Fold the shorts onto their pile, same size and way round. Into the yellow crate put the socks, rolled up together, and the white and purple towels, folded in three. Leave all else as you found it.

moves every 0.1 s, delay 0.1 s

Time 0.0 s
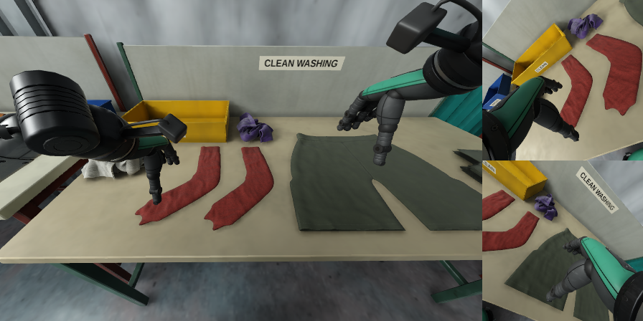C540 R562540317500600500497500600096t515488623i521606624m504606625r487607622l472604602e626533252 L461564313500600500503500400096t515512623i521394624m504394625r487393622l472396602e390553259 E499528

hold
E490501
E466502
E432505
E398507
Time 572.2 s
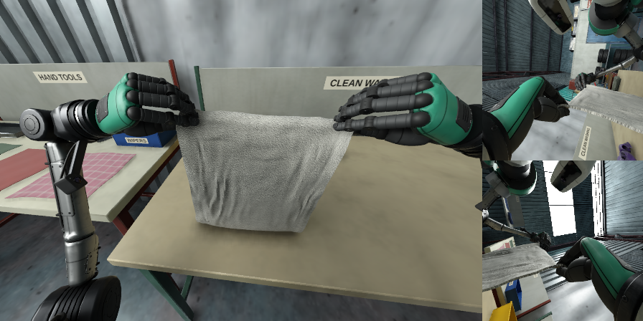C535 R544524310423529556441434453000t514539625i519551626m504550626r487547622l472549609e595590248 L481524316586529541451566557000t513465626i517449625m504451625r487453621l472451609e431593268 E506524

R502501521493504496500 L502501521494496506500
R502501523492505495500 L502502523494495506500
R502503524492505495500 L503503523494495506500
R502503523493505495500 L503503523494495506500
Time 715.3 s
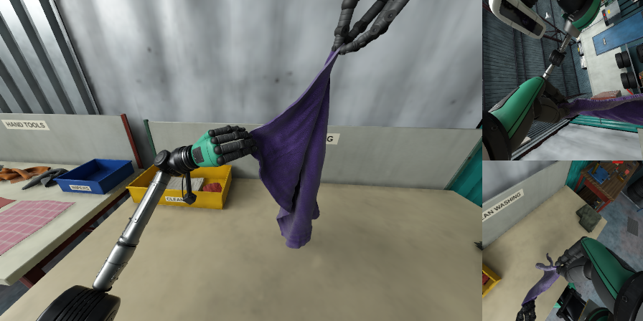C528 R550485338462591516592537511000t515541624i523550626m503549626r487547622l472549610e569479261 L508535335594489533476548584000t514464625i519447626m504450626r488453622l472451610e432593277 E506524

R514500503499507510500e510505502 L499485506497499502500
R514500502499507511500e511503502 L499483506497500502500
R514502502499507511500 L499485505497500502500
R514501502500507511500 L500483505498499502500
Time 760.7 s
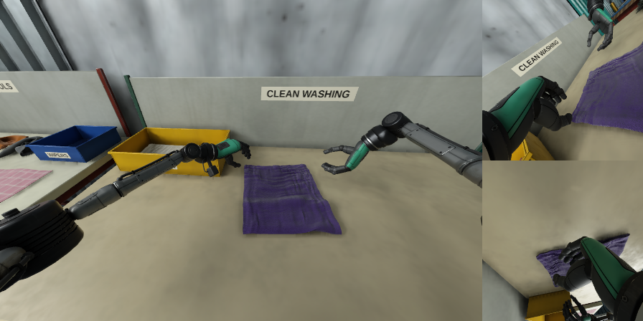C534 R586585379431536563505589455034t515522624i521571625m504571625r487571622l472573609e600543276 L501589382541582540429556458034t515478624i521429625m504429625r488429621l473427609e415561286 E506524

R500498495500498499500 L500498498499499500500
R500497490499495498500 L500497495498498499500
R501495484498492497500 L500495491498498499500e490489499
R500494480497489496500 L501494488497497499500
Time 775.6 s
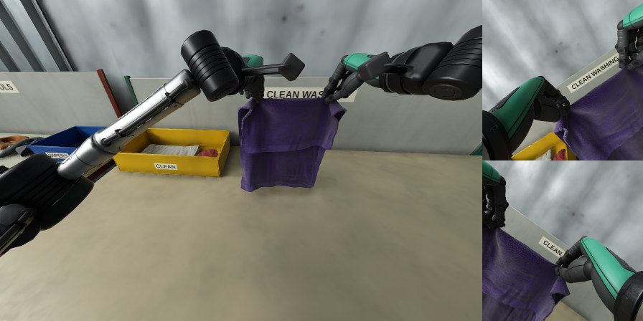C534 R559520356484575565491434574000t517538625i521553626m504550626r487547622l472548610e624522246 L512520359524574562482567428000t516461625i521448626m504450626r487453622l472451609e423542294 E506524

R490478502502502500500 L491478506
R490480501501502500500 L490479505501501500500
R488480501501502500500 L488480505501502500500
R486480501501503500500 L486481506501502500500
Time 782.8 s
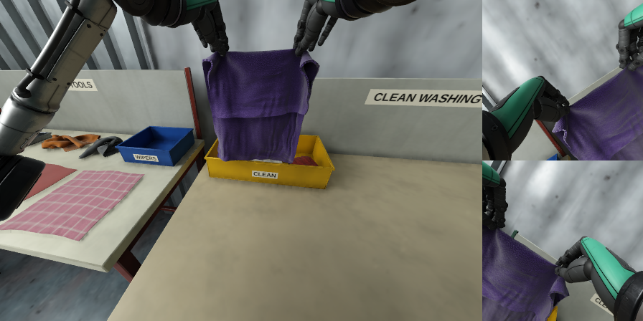C534 R537496359490573568498432573000t517538625i521553626m504550626r487547622l472548610e608506261 L491496366530573562476568431000t516461625i521448626m503451626r487453622l472451609e413534290 E506524

hold
hold
hold
hold
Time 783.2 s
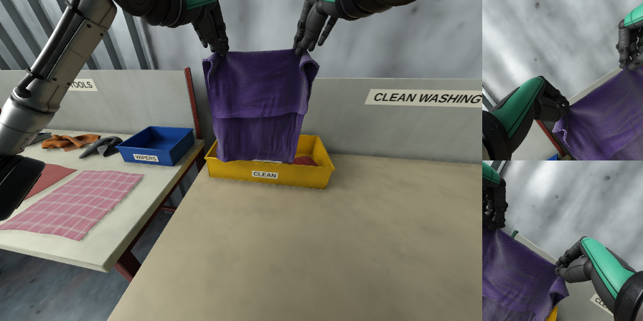C534 R537496359490573568498432573000t517538625i521553626m504550626r487547622l472548610e608506261 L491496366530573562476568431000t516461625i521448626m503451626r487453622l472451609e413534290 E506524

hold
hold
hold
hold
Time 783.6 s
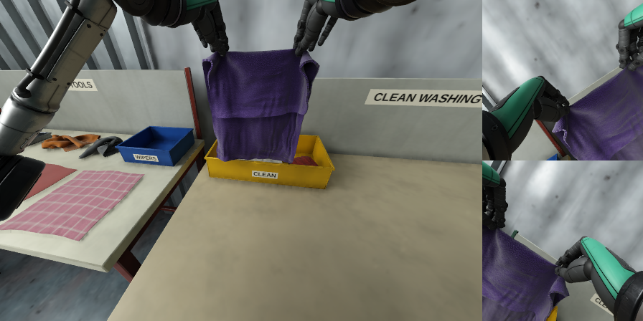C534 R537496359490573568498432573000t517538625i521553626m504550626r487547622l472548610e608506261 L491496366530573562476568431000t516461625i521448626m503451626r487453622l472451609e413534290 E506524

hold
hold
hold
hold
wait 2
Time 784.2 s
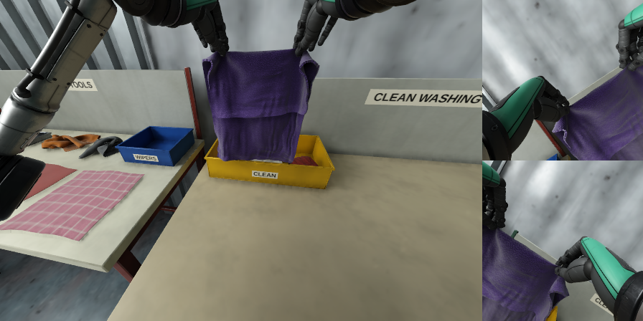C534 R537496359490573568498432573000t517538625i521553626m504550626r487547622l472548610e608506261 L491496366530573562476568431000t516461625i521448626m503451626r487453622l472451609e413534290 E506524

hold
R498500504 L498500504
R497500508 L497500509
R495500514 L495500515
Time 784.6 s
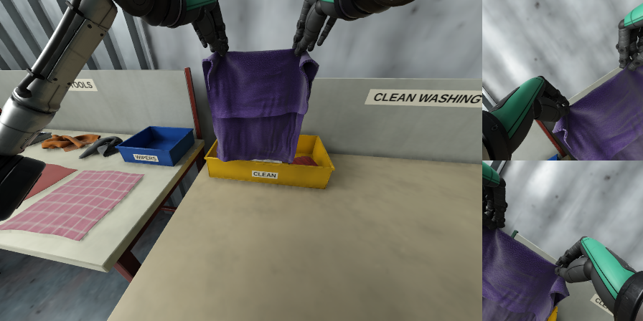C534 R536496360490573568498432573000t517538625i521553626m504550626r487547622l472548610e608506261 L490496367530573562476568431000t516461625i521448626m503451626r487453622l472451609e413534290 E506524

R494500518500501500500 L494500519500501500500
R493500520 L493500521
R492500520 L493500521
R493501518 L493500520
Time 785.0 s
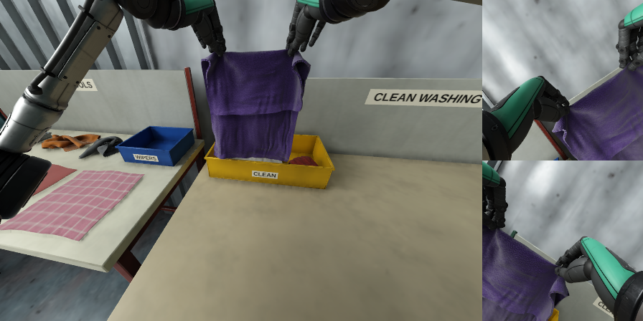C534 R534496367491573568499432573000t517538625i521553626m504550626r487547622l472548610e603505265 L488497375530573561475568431000t516461625i521448626m503451626r487453622l472451609e414534291 E506524

R495501517500501500500 L494501518
R496501514 L496502515500501500500
R496502512e491497505 L497502512
R497505509 L497505510
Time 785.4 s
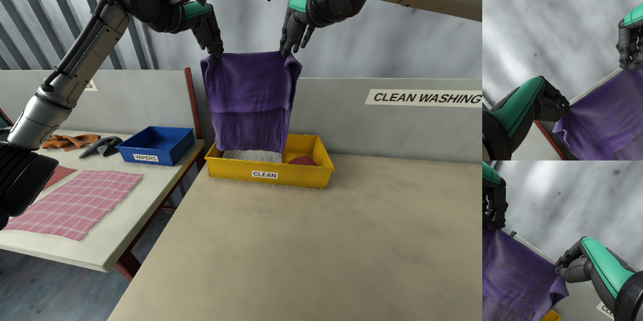C534 R532497374491573567499432574000t517538625i521553626m504550626r487547622l472548610e598505270 L486497382531573561475568431000t516461625i521448626m503451626r487453622l472451609e416533292 E506524

R499509507 L498509507
R499515506 L499516506
R499521506 L499520505
R499522505 L499522505
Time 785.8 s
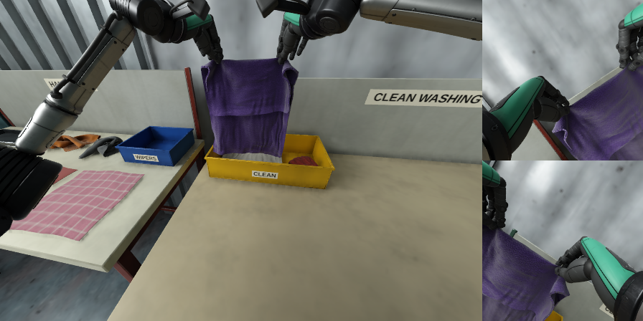C534 R531501377491573568499432573000t517538625i521553626m504550626r487547622l472548610e597506271 L485502385531573561475568431000t516461625i521448626m503451626r487453622l472451609e417535292 E506524

R500522504 L499522504
R500522502 L500522503e493509496
R501522502 L501522502
R501521502e503507501 L500521502
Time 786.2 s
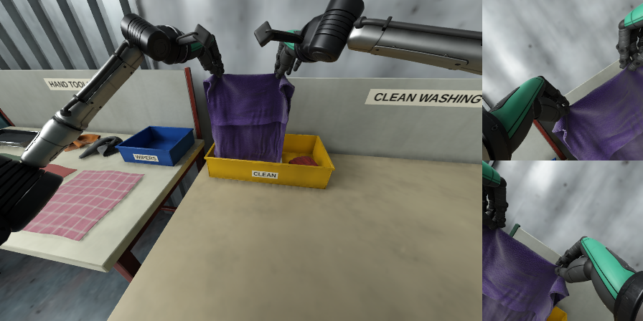C534 R531511379491573568499432573000t517538625i521553626m504550626r487547622l472548610e598510272 L485511387531573561475568431000t516461625i521448626m503451626r487453622l472451609e415540291 E506524

R500520502e501506502 L501520502
R500518504e501506502 L501517504
R501516506 L501516507
R502511511501500500500 L502511512501500499500
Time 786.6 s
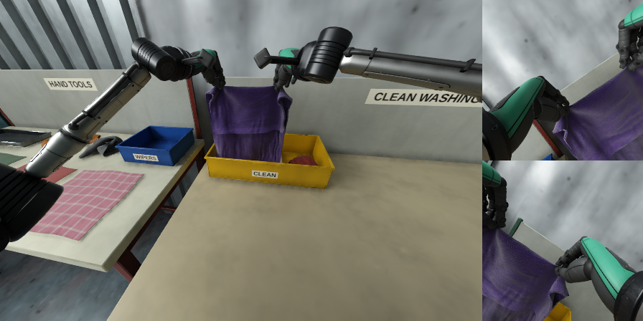C534 R531519380491573568499432573000t517538625i521553626m504550626r487547622l472548610e599514273 L485520388531573561475568431000t516461625i521448626m503451626r487453622l472451609e413544290 E506524

R503512516502501500500 L503513516501500499500
R503510520 L503509519502500499500
R503509520502500500500 L503508519
R503508518502500500500 L503508518502500499500
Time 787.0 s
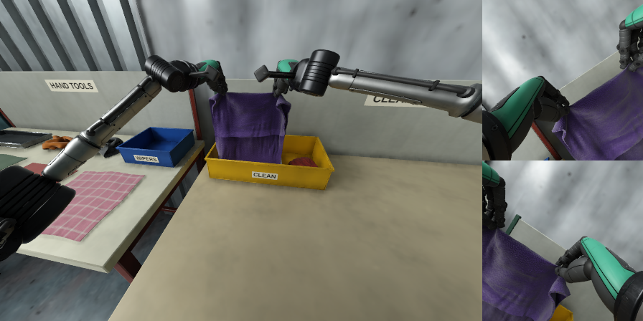C534 R532524387492572569500431572000t517538625i521553626m504550626r487547622l472548610e597518276 L486525395532572562475570433000t516461625i521448626m503451626r487453622l472451609e416546291 E506524

R504507517502500500500 L503507517
R503509516502500500500e493504505 L503509517502500499500
R503510516503500500500 L503510516503500499500
R502512515503500500500 L503512516503500499500
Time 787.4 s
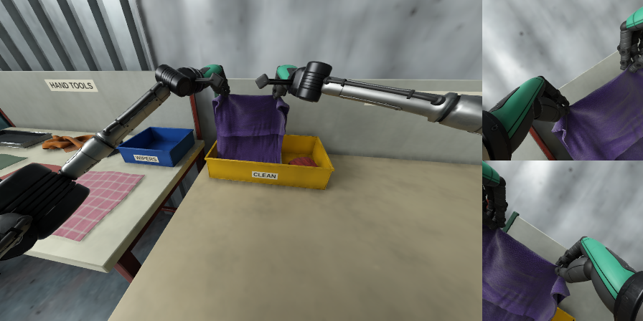C534 R534528394492570571500429570000t517538625i521553626m504550626r487547622l472548610e594520279 L487528403533570564476571434000t516461625i521448626m503451626r487453622l472451609e420546293 E506524

R502512514503499500500 L502511515503500499500
R502513512503499500500 L502512512502501499500
R502512510 L501513510502501499500
R501510508502500500500 L501510508502500499500
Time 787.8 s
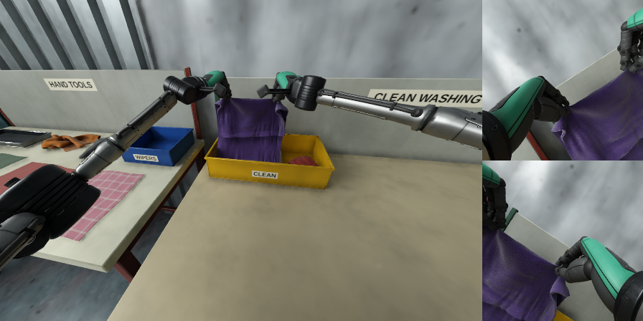C534 R534533400491567573499426567000t517538625i521553626m504550626r487547622l472548610e591524281 L488533408534567566476574437000t516461625i521448626m503451626r487453622l472451609e424548294 E506524

R501507505502500500500 L501508505502500500500
R501504502 L500503502
L500501500
hold
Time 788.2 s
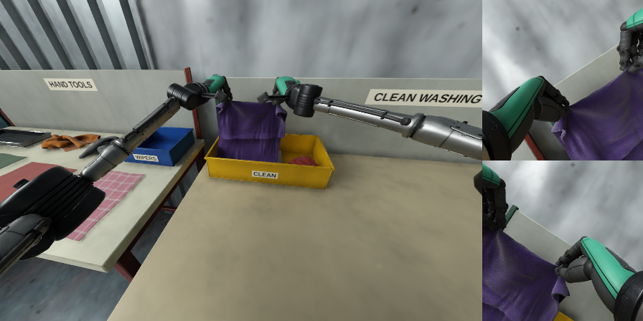C534 R535535402491566575499425566000t517538625i521553626m504550626r487547622l472548610e590527282 L488536410534566567476575438000t516461625i521448626m503451626r487453622l472451609e426549294 E506524

hold
hold
hold
L499499500
hold
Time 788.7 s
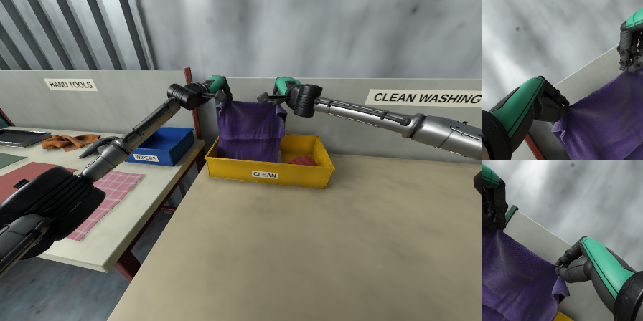C534 R535535402491566575499425566000t517538625i521553626m504550626r487547622l472548610e590527282 L489536410534566567476575438000t516461625i521448626m503451626r487453622l472451609e426550294 E506524

hold
hold
hold
hold
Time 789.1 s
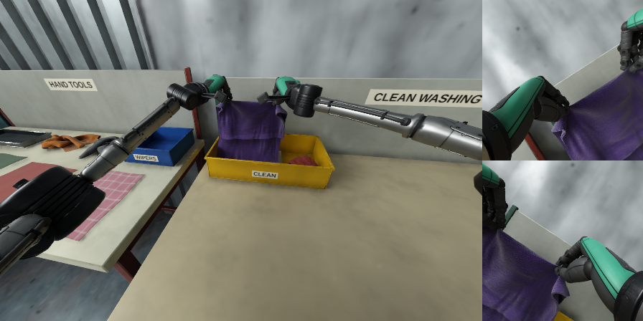C534 R535535402491566575499425566000t517538625i521553626m504550626r487547622l472548610e590527282 L488536410534566567476575438000t516461625i521448626m503451626r487453622l472451609e426549294 E506524

hold
hold
R500502503 L500502502
R501506506501500500500 L501506505501500499500
R501511509502499500500 L502510509
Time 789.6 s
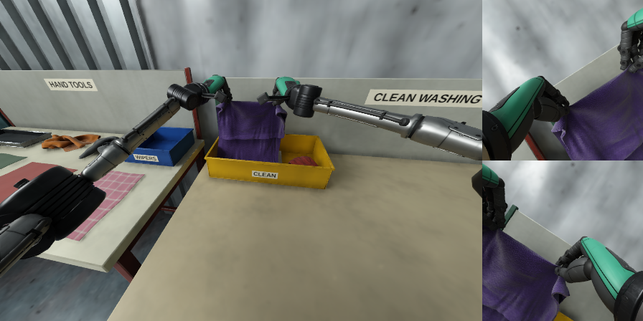C534 R535536403491566575499425566000t517538625i521553626m504550626r487547622l472548610e590527282 L488537411534566567476575438000t516461625i521448626m503451626r487453622l472451609e426549294 E506524

R502514511 L502514511502501499500
R502516513502499501500 L503516513
R502517514503500501500 L502519514502500499500
R502519514503500500500e488514506 L503519515502500499500
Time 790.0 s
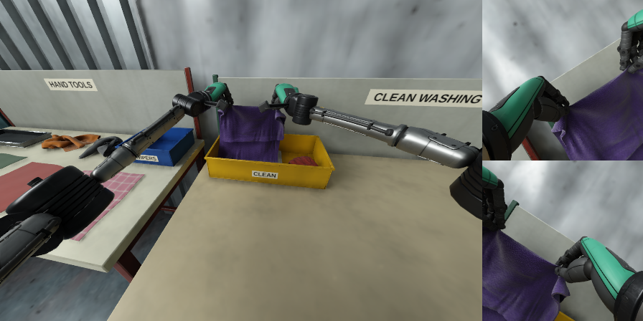C534 R536542408490564576499423564000t517538625i521553626m504550626r487547622l472548610e587531283 L489543416535564568477577440000t516461625i521448626m503451626r487453622l472451609e429550295 E506524

R503520514 L503520514502500499500
R502517511502500500500 L503517512502500500500
R501513508 L502513508502500500500
R501511506502500500500 L502512506
